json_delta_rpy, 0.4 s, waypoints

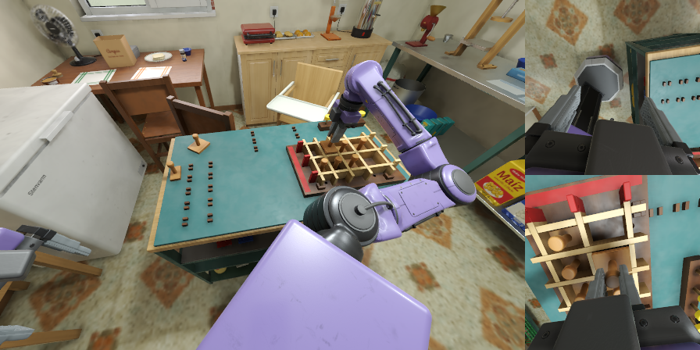R 202 -634 138, 6 1 -100, 74 -67 4, 22. L 370 110 251, 0 0 -100, 48 -88 0, 94. Base. Head -52 52. Camera 96 -60 561, 38 -49 -78, -79 -61 0

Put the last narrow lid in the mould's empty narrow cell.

{"right": {"position": {"x": 3.1, "y": 0.8, "z": -3.8}, "rotation": {"roll": -0.9, "pitch": 3.4, "yaw": 0.0}, "grip": 0.00}, "left": {"position": {"x": 0.2, "y": 0.0, "z": -0.1}}}
